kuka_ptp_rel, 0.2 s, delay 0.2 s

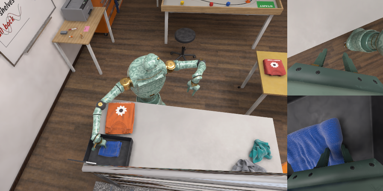R joints 96 73 -100 51 -102 83 -14, 489 -666 37, 13 1 -99, -55 -83 -8, 37. L joints 87 76 -51 124 147 -122 24, 408 307 221, 9 -23 -97, -93 -36 0, 50. Torso joints 242. Base. Camera 1182 -366 1766, -52 14 -85, 39 92 -9

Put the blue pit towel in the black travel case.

R: PTP_REL {A1 0.31, A2 0.00, A3 -0.15, A4 -0.34, A5 -0.67, A6 0.45, A7 -0.10}
R: GRIP(72.3)
